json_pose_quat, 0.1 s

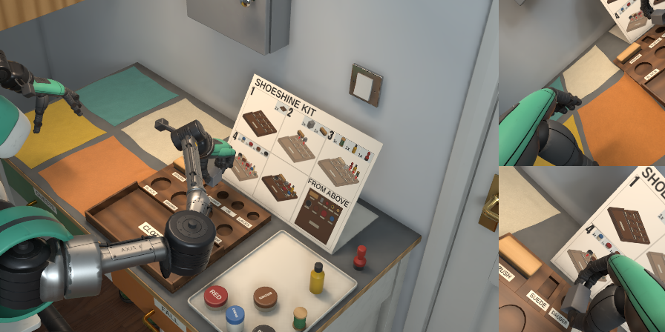R 624 -2 100, 0 1 -100, 98 22 0, 34, tips 15 22 124, 24 71 125, 6 71 125, -10 42 56, -22 42 51. L 379 316 212, 0 0 -100, -100 0 0, 96, tips 15 12 123, 21 -106 124, 4 -106 125, -13 -107 122, -28 -104 102. Base. Camera -139 -981 1172, 51 57 -65, 74 -67 1
{"right": {"position": [0.624, -0.002, 0.100], "rotation": [0.004, -0.625, -0.780, -0.005], "gripper": 0.034, "thumb": [0.015, 0.022, 0.124], "index": [0.024, 0.071, 0.125], "middle": [0.006, 0.071, 0.125], "ring": [-0.010, 0.042, 0.056], "little": [-0.022, 0.042, 0.051]}, "left": {"position": [0.379, 0.316, 0.212], "rotation": [0.000, -0.707, 0.707, 0.001], "gripper": 0.096, "thumb": [0.015, 0.012, 0.123], "index": [0.021, -0.106, 0.124], "middle": [0.004, -0.106, 0.125], "ring": [-0.013, -0.107, 0.122], "little": [-0.028, -0.104, 0.102]}, "base": [0.000, 0.000, 0.000]}

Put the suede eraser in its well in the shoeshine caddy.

{"right": {"position": [0.635, 0.031, 0.087], "rotation": [-0.001, -0.670, -0.742, -0.005], "gripper": 0.020, "thumb": [0.016, 0.038, 0.120], "index": [0.023, 0.061, 0.123], "middle": [0.006, 0.062, 0.123], "ring": [-0.010, 0.043, 0.055]}, "left": {"rotation": [0.000, -0.707, 0.707, 0.000]}}
